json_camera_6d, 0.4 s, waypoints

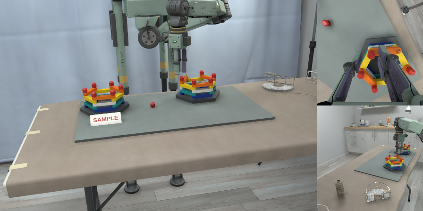R 85 -151 1326, 4 93 35, 43 -34 84, 33. Base. Camera 470, -4 -93 -36
{"arm": {"position": [0.085, -0.151, 1.326], "rotation": [-0.902, -0.116, 0.416, 0.430, -0.335, 0.838], "gripper": 0.033}, "base": [0.000, 0.000, 0.000]}

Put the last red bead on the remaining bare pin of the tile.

{"arm": {"position": [0.022, -0.105, 1.285], "rotation": [-0.902, -0.117, 0.415, 0.429, -0.339, 0.837], "gripper": 0.033}, "base": [0.000, 0.000, 0.000]}
